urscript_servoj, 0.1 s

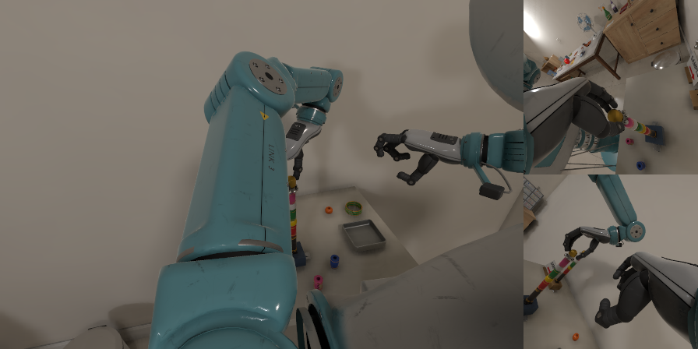R joints 91 60 -91 133 19 -30 68, 487 -78 312, 44 43 -79, 55 56 62, 30, tips 16 16 107, 16 78 107, 6 44 74. L joints 120 -2 -129 52 128 -112 173, 523 131 285, 0 0 -100, 67 -74 0, 29, tips 16 -25 125, 24 -69 125, 7 -69 126. Torso joints 280. Base. Camera 23 213 635, 84 -3 -55, -9 -99 -9
servoj([1.5964, 1.0547, -1.5812, 2.3274, 0.3250, -0.5289, 1.1896]) # right
rq_move(176) # right
set_thumb([0.016, 0.016, 0.107]) # right
set_index([0.016, 0.078, 0.107]) # right
set_middle([0.006, 0.044, 0.074]) # right
servoj([2.0891, -0.0300, -2.2462, 0.9132, 2.2280, -1.9583, 3.0176]) # left
rq_move(177) # left
set_thumb([0.016, -0.025, 0.125]) # left
set_index([0.024, -0.069, 0.125]) # left
set_middle([0.007, -0.069, 0.126]) # left
set_torso([0.280])
set_base([0.000, 0.000, 0.0000])

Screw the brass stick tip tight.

servoj([1.5951, 1.0552, -1.5816, 2.3256, 0.3240, -0.5263, 1.1897]) # right
rq_move(175) # right
servoj([2.0821, -0.0354, -2.2461, 0.8958, 2.2281, -1.9677, 3.0117]) # left
rq_move(176) # left
set_thumb([0.015, -0.025, 0.125]) # left
